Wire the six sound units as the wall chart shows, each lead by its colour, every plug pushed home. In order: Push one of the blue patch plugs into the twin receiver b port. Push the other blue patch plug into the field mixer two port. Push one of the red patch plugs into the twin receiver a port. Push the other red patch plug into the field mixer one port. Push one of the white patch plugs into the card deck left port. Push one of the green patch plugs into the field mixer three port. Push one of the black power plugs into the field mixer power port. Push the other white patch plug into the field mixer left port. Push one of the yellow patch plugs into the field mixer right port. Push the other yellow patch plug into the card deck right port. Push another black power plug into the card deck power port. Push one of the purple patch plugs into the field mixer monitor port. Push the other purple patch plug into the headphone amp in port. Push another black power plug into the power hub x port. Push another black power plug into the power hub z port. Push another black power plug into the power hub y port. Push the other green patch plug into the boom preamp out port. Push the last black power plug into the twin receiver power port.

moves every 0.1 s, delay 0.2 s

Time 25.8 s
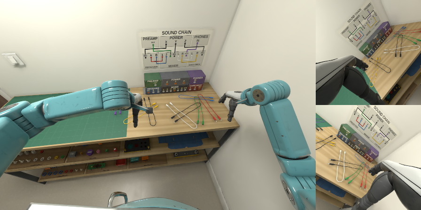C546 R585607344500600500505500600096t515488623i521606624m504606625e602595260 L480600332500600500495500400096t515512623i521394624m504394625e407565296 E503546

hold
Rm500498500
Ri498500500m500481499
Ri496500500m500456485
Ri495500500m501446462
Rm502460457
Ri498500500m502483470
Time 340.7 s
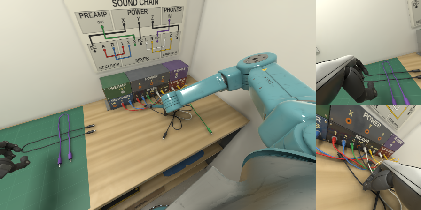C545 R514624356490599503525499597000t513543625i517550625m506545563e579546331 L391598290503588547576529441012t517472607i517434608m506456574e390582183 E467545

R499504484499496497500
R498504486498497497500
R498504488498497498500i504477489
R499504491
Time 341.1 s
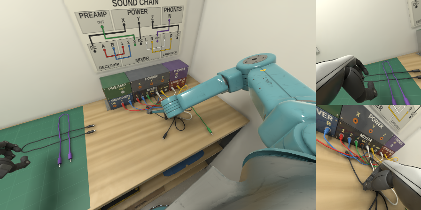C545 R514624350494600502519499598000t512543625i517551625m506545563e578547331 L391598290503588547576529441012t517472607i517434608m506456574e390582183 E467545

R500503494499499499500
hold
hold
hold
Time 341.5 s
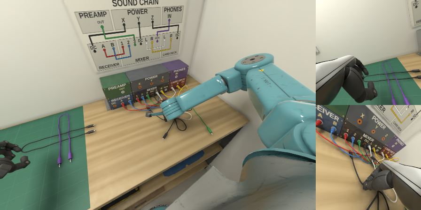C545 R513624347496600501517500599000t512543625i517551626m506545563e577547332 L391598290503588547576529441012t517472607i517434608m506456574e390582183 E467545

hold
R500503496
R499503493499499499500
R497503489499497498500
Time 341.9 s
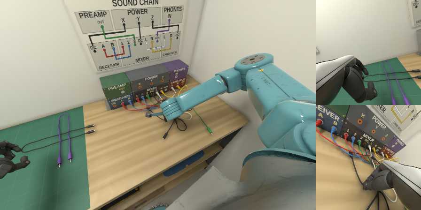C545 R513624347496600501517500599000t512543625i517551626m506545563e577547332 L391598290503588547576529441012t517472607i517434608m506456574e390582183 E467545

R495503485499496497500
R492503481499495497500e486499505
R491503479499495496500
R490503478499494496500
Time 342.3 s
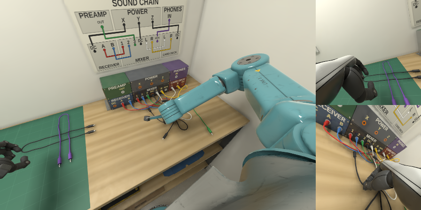C545 R511624342498600501513500599000t512543625i517551626m506545563e575547332 L391598290503588547576529441012t517472607i517434608m506456574e390582183 E467545

R490503477499494496500
R490503476499494496500
R489503476499494496500
R490503476499494495500
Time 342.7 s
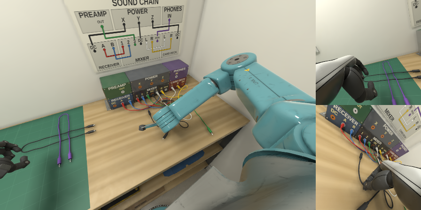C545 R507624334504600501505499600000t512543625i517551625m506545563e567548334 L391598290503588547576529441012t517472607i517434608m506456574e390582183 E467545

R491503476499494495500
R491503476499494496500e474504500
R491503476499494496500
R492503477499494496500
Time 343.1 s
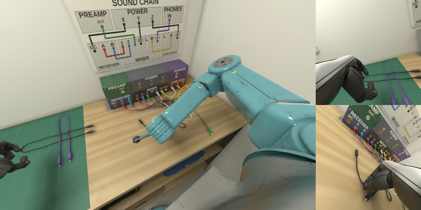C545 R503624324510599501496499600000t512543625i517551625m506545563e558550335 L391598290503588547576529441012t517472607i517434608m506456574e390582183 E467545

R493503478500494496500
R494503479500495496500
R495503481499496497500
R496503484499496498500
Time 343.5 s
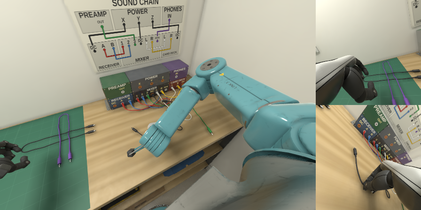C545 R500624317515599502489499599000t512543625i517551625m506545563e548552335 L391598290503588547576529441012t517472607i517434608m506456574e390582183 E467545

R497503487499497498500
R498503491500498498500
R499503495
R500503497
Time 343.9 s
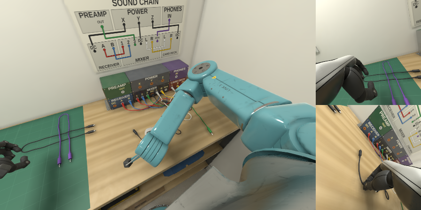C545 R498624310518598503483500599000t512543625i517551625m506545563e541554334 L391598290503588547576529441012t517472607i517434608m506456574e390582183 E467545

hold
hold
Rt505521492i503480491
R500501498t504513495i502487495m500500502
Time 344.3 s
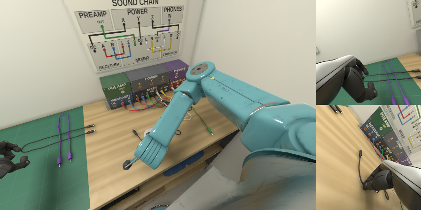C545 R498624310519598504483499599000t512543625i517551625m506545563e540554333 L391598290503588547576529441012t517472607i517434608m506456574e390582183 E467545

R500499498t503498499i499502499m500499506e497493501
R500495499t503499499i499501500m500499507e495487501
R500489500t502495499i498506500m500500506e495482502
R501485502t502491500i498511500m500500505e497477503
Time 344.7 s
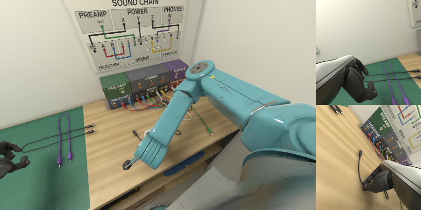C545 R498624309519598504483500598000t513541625i517552625m506544567e539554333 L391598290503588547576529441012t517472607i517434608m506456574e390582183 E467545

R504480507499500501500t501489500i499511500m500499504e509476504
R507477515499500504500m500500502e527477506
R513478524498500507500m500500501e547478505
R518480531498500509500e565482502
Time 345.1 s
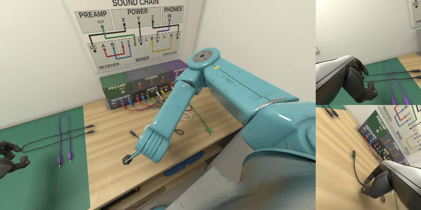C545 R499616311517598503483500598007t515532625i515562625m506544574e540544335 L391598290503588547576529441012t517472607i517434608m506456574e390582183 E467545

R521483534498500511500e576491494
R521487536498501511500
R522490537498501511500
R522491537498500511500
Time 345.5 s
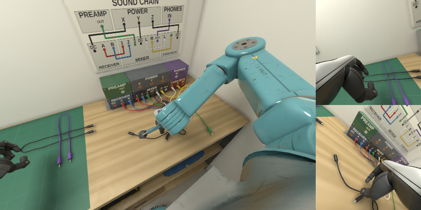C545 R506608324503600500483501599010t515529624i515564626m506544574e566537335 L391598290503588548576529441012t517472607i517434608m506456574e390582183 E467545

R523493537499500511500
R523495537498501511500
R523496538498501511500
R524497538498501511500
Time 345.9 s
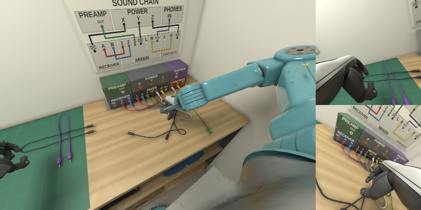C545 R516605340487599497483501599010t515529624i515564626m506544574e595538323 L391598290503588548576529441012t517472607i517434608m506456574e390582183 E467545

R524499538499500510500
R524500537499500510500
R522502533499501509500
R519503527499501507500
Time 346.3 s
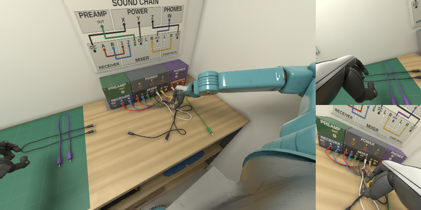C545 R525603356471596494483501599010t515529624i515564626m506544574e609541311 L391598290503588547576529441012t517472607i517434608m506456574e390582183 E467545

R514504521
R511505515500500501500
R507505510
R505504506
